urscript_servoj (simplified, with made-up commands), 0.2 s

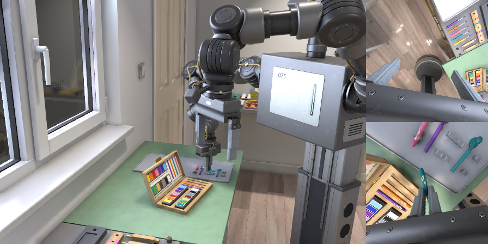R joints 34 84 -90 137 -47 -41 34, 169 -425 71, 0 0 -100, -100 -3 0, 8. L joints 128 10 -128 75 -72 44 149, 598 177 457, 0 0 -100, 0 -100 0, 110. Torso joints 807. Base. Camera 1089 809 756, -51 -81 -29, -85 53 2
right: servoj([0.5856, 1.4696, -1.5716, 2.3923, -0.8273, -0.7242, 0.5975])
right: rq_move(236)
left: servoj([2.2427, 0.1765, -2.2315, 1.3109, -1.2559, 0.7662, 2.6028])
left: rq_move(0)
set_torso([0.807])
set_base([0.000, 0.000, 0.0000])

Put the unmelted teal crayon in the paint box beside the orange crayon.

right: servoj([0.7103, 1.4113, -1.6091, 2.3744, -0.9466, -0.6961, 0.5364])
right: rq_move(242)
set_base([0.000, 0.000, 0.0001])
